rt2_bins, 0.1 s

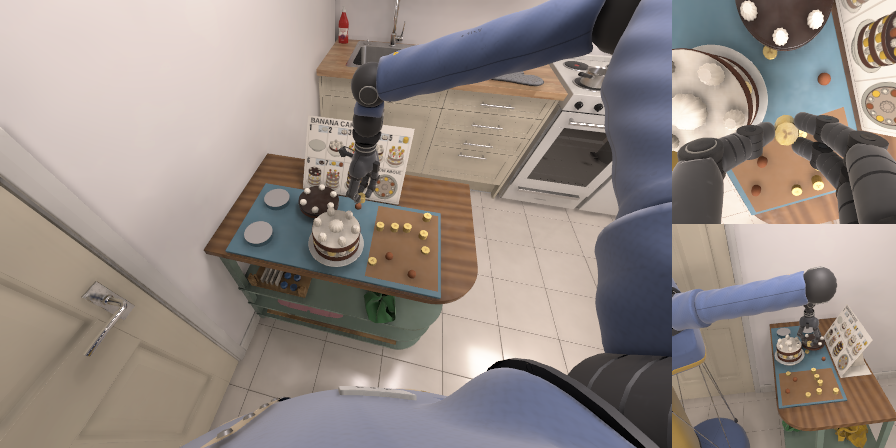R 741 -184 1011, 1 -1 -100, 71 -71 1, 18, tips 0 -21 176, 15 20 178, -15 20 178. Base. Head -8 51. Camera 133 -17 1636, 62 -8 -78, -14 -99 0

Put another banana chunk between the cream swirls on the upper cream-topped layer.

0 123 140 132 128 128 140 249 128 128 127 128 128 128 128 128 128 128 128 128 128 128
